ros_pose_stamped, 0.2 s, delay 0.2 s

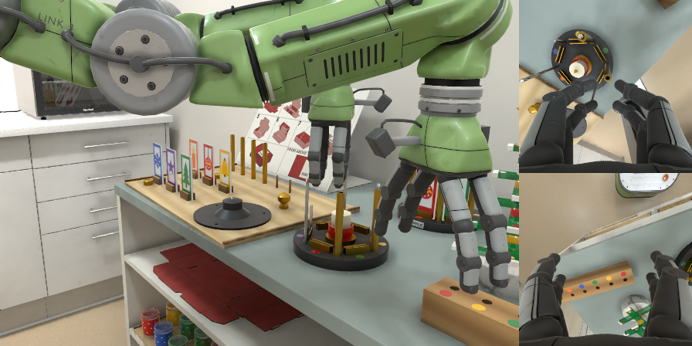R 484 -332 147, 0 0 -100, 0 100 0, 126, tips 18 -74 147, 18 74 147, -18 74 147, -18 -74 147. L 497 -61 160, 0 0 -100, -59 -81 0, 24, tips 18 20 146, 18 -20 146, -18 -20 147, -18 20 147. Base. Camera 145 -712 353, 32 91 -25, 94 -33 1
right_pose: {position: {x: 0.4844, y: -0.3319, z: 0.1470}, orientation: {x: 0.000, y: -1.000, z: -0.001, w: 0.001}}
right_gripper: {position: 0.1261}
right_thumb: {thumb_x: 0.0184, thumb_y: -0.0738, thumb_z: 0.1467}
right_index: {index_x: 0.0184, index_y: 0.0737, index_z: 0.1467}
right_middle: {middle_x: -0.0184, middle_y: 0.0737, middle_z: 0.1467}
right_ring: {ring_x: -0.0184, ring_y: -0.0737, ring_z: 0.1467}
left_pose: {position: {x: 0.4974, y: -0.0607, z: 0.1598}, orientation: {x: -0.951, y: 0.310, z: -0.002, w: 0.002}}
left_gripper: {position: 0.0244}
left_thumb: {thumb_x: 0.0183, thumb_y: 0.0201, thumb_z: 0.1461}
left_index: {index_x: 0.0184, index_y: -0.0202, index_z: 0.1462}
left_middle: {middle_x: -0.0184, middle_y: -0.0200, middle_z: 0.1470}
left_ring: {ring_x: -0.0184, ring_y: 0.0196, ring_z: 0.1468}
base: {forward: 0.0000, left: 0.0000, turn_left: 0.000}

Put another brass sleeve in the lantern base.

right_pose: {position: {x: 0.4842, y: -0.3318, z: 0.1472}, orientation: {x: 0.000, y: -1.000, z: 0.000, w: 0.001}}
left_pose: {position: {x: 0.5038, y: 0.0057, z: 0.1822}, orientation: {x: -0.957, y: 0.291, z: 0.003, w: -0.001}}
left_gripper: {position: 0.0242}
left_thumb: {thumb_x: 0.0183, thumb_y: 0.0199, thumb_z: 0.1461}
left_index: {index_x: 0.0184, index_y: -0.0203, index_z: 0.1462}
left_middle: {middle_x: -0.0184, middle_y: -0.0201, middle_z: 0.1470}
left_ring: {ring_x: -0.0184, ring_y: 0.0194, ring_z: 0.1468}
base: {forward: 0.0001, left: 0.0000, turn_left: 0.000}
